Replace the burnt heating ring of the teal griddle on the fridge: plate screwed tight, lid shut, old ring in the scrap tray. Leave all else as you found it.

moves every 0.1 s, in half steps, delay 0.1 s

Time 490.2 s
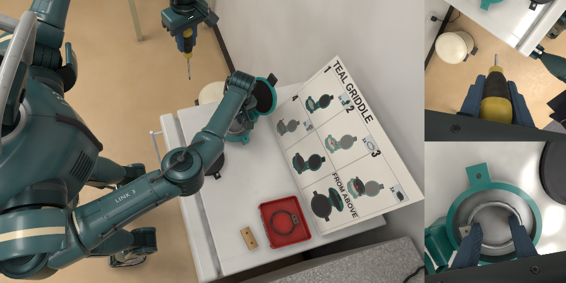C564 R526718373500600500414500449038e491652307 L489661402500600500420499441029e424610440

R500506504
R501506506
R502506504
hold
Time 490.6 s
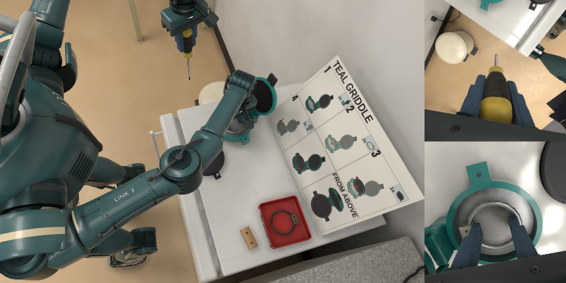C564 R526718373500600500414500449038e490653308 L489661402500600500420499441029e424610440

R502506501500500500500
R502506501500502500500
R500506500
R499506497
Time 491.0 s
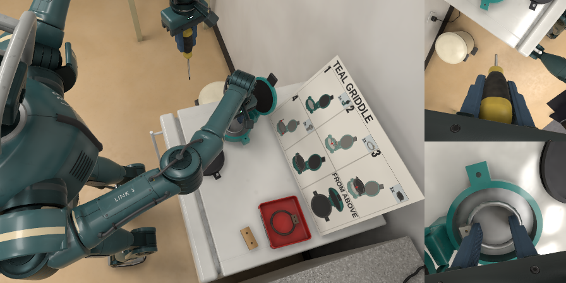C564 R526718373500600500414500449038e490653308 L489661402500600499420499441029e424610440

R498506496
R496504495
hold
R499506497
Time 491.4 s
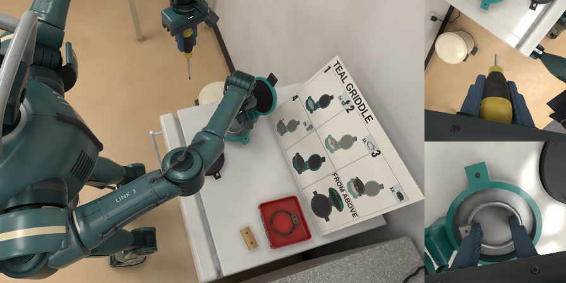C564 R526718373500600500414500449038e491652306 L489662402500600499420499441029e424610440

hold
hold
R501506494
hold
hold
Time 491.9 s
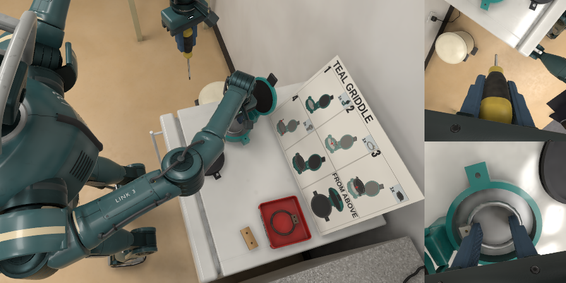C564 R526718372500600500414500449038e491652306 L489662402500600499420499441029e424610440

R501506491
hold
R499508490
hold
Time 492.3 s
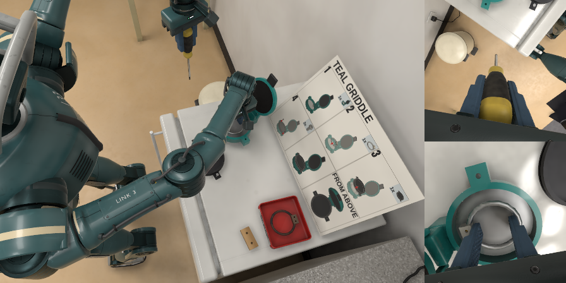C564 R526718372500600500414500449038e492652305 L489662402500600499420499441029e424610440

R496506495
R495506497
R492506497
R489506498
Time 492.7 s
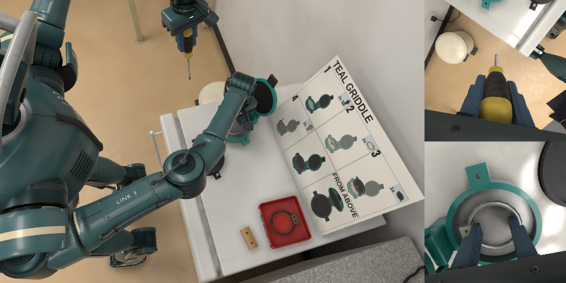C564 R526718372500600500414500449038e492652305 L489662402500600499420499441029e424610440

R488506500
R491506504
R495506504
R496506507
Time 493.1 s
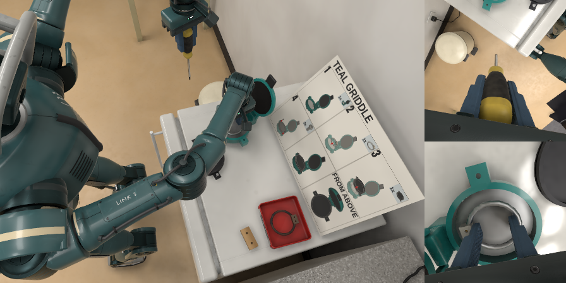C564 R525718372500600500414500450038e492652305 L489662402500600499420499441029e424610440

R497506508
R496506510
R495506511
R496506514
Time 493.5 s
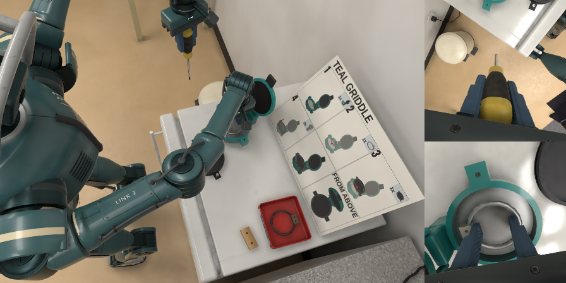C564 R525718372500600499413500450038e491652306 L489661402500600500420499441029e424610440

R495506511502500501500
R497506505500502500500
R497506501500502500500
R497506501499502502500
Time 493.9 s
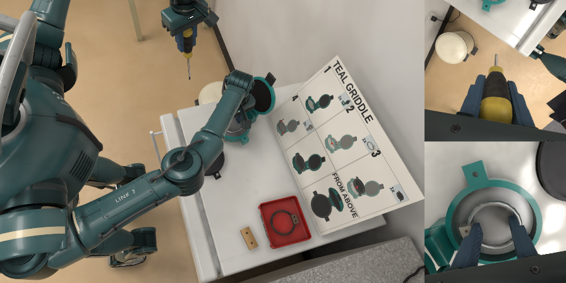C564 R525718373500600500413500451038e491652307 L489662402500600499420499441029e424610440

R498506499499502502500
hold
R499506502
hold
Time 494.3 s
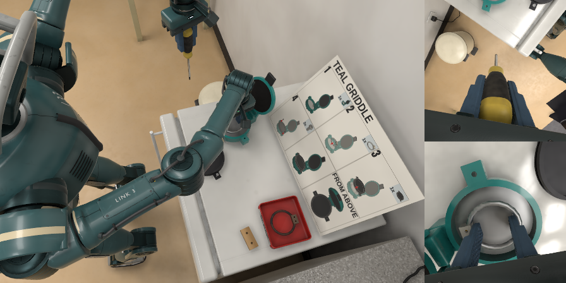C564 R525718373500600500412500452038e491652307 L489662402500600499420499441029e424610440

R501506503
R502506504
R504506505
R507506504
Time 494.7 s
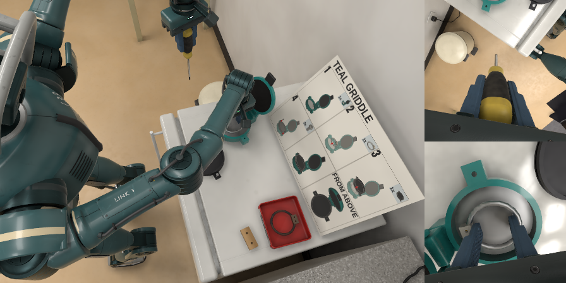C564 R525718373500600499412500452038e490653308 L489661402500600500420500441029e424610440

R507506504
R507506504
R507506500
hold
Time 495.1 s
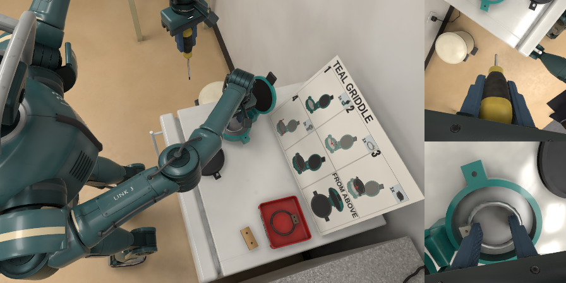C564 R526718374500600499412500452038e489653309 L489661402500600500420499441029e424610440

R507506497
R509506494
R510506492
R511504490
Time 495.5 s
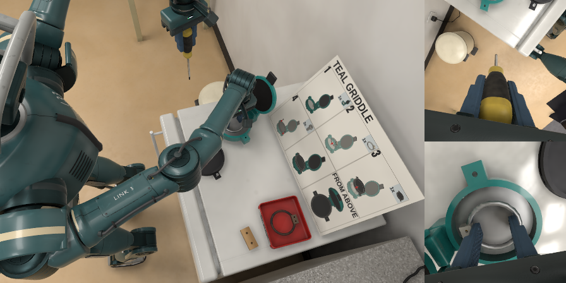C564 R526718374500600500413500451038e490653309 L489661402500600499420499441029e424610440

R510506492
R507506493500500500500
R503506495500498500500
R500506496499496502500
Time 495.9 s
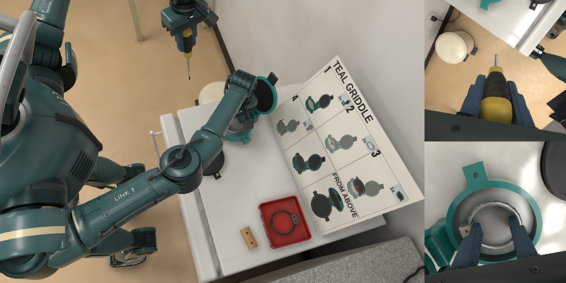C564 R526718373500600500413500450038e490653308 L489662402500600499420499441029e424610440

R499506497497496501500
hold
R499506497500498500500
R500504496
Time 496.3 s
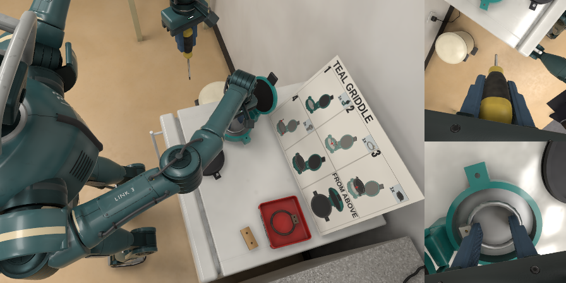C564 R526718373500600500414500448038e490653308 L489662402500600499420499441029e424610440

R500506496499500502500
R500506493
R498506492
hold
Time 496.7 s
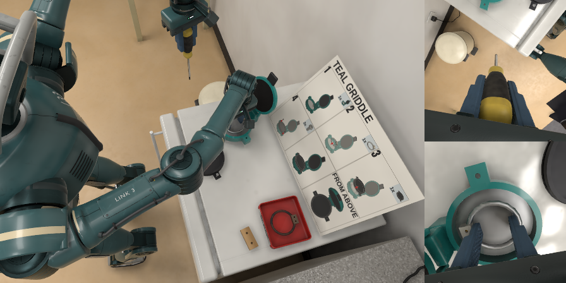C564 R526718373500600500415500448038e491652307 L489662402500600499420499441029e424610440

R499506490
R497506489
R496506491
hold
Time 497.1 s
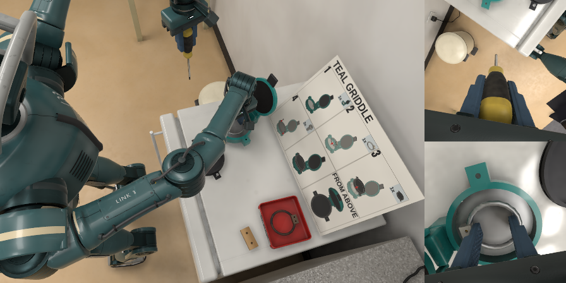C564 R526718371500600500414500448038e492652305 L489662402500600499420499441029e424610440

R496506500
R494506501
R492506502
R491506504
R488506504
R485506505
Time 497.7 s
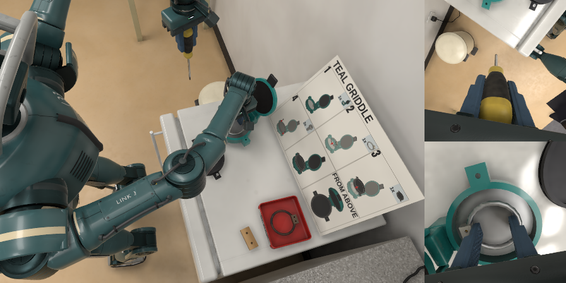C564 R526718372500600500414500449038e492652305 L489662402500600499420499441029e424610440

R484506507
hold
R489506507
R492506505
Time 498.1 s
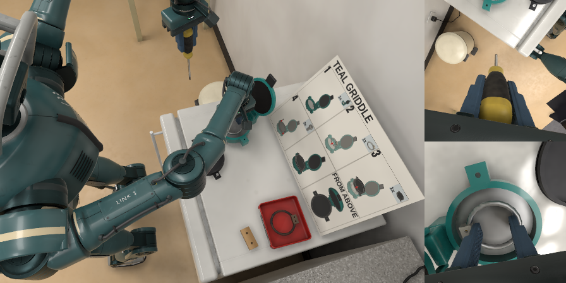C564 R524718373500600500414500449038e492652306 L489662402500600499420499441029e424610440

R498506503
hold
R500506504
R502506504
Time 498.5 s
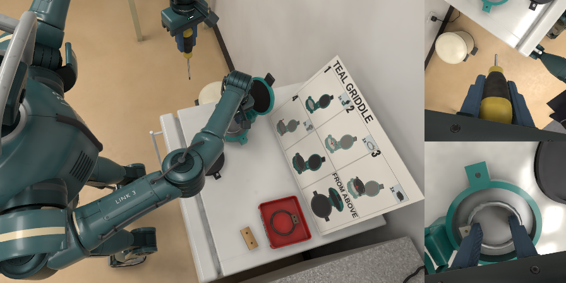C564 R524718373500600499414500449038e491652306 L489661402500600500420499441029e424610440

R503506507
R504506509
hold
R501506503
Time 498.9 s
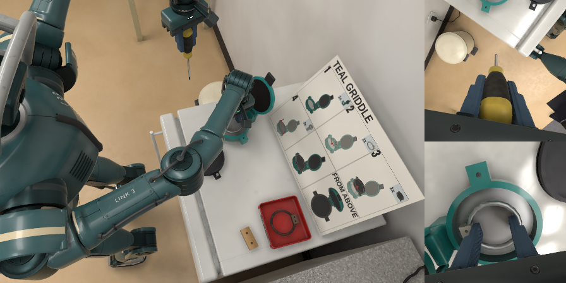C564 R525718374500600500414500449038e490652308 L489662402500600499420499441029e424610440

R502506501
R500506500
R502506501
R504506500
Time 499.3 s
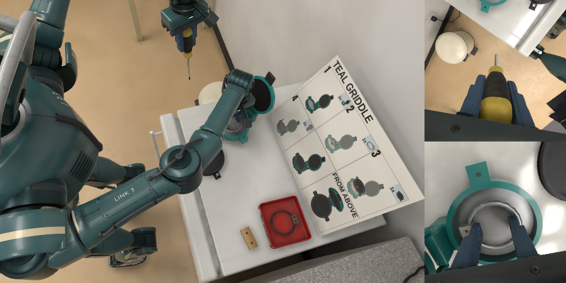C564 R525718374500600500414500449038e490653308 L489662402500600499420499441029e424610440

R506506501
hold
R508506503
R511506502
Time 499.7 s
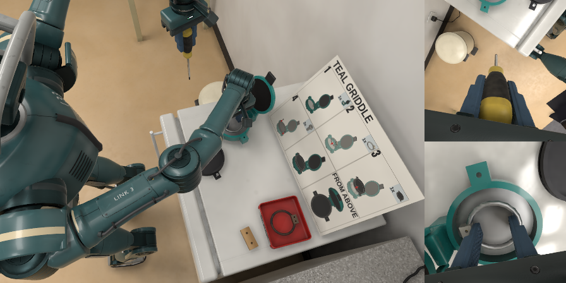C564 R525718374500600500414500448038e489653309 L489661402500600500420499441029e424610440

hold
R502506497
R500504496
hold
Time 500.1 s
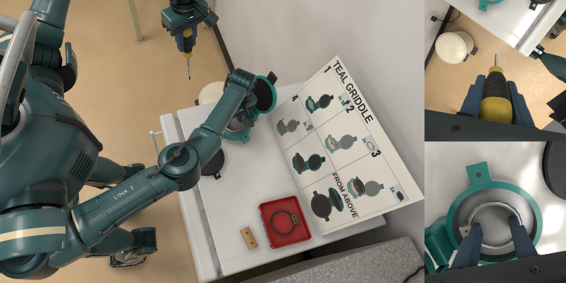C564 R526718374500600500414500448038e489653309 L489662402500600499420499441029e424610440

R501506494
R503506492
R504506490
hold
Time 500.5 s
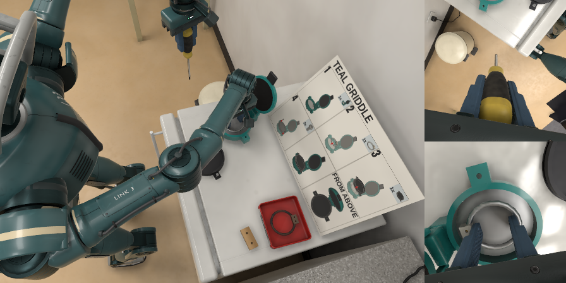C564 R526718374500600500415500448038e490653309 L489662402500600499420499441029e424610440

R503506488
R506506487
R506506487
hold
